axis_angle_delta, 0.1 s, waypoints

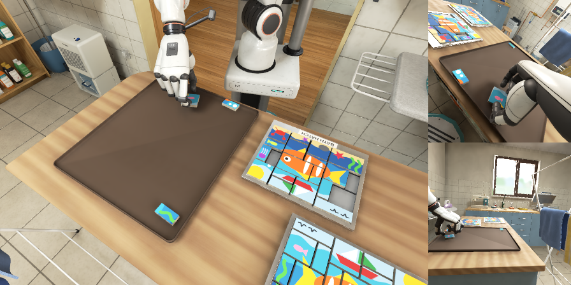R 382 -187 23, -1 17 -98, 100 6 0, 30, tips 22 31 157, 23 103 159, 9 62 105, -14 57 94, -30 55 84. Base. Camera 951 10 526, -61 -13 -78, -20 98 0

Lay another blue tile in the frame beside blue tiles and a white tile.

position: 0.0 0.0 -0.6; rotation: 0.01 0.19 0.98 0.7; gripper: 3.0; thumb: 0.0 0.0 0.0; index: 0.0 0.0 0.0; middle: 0.0 0.0 0.0; ring: 0.0 0.0 -0.1; little: 0.0 -0.1 -0.1
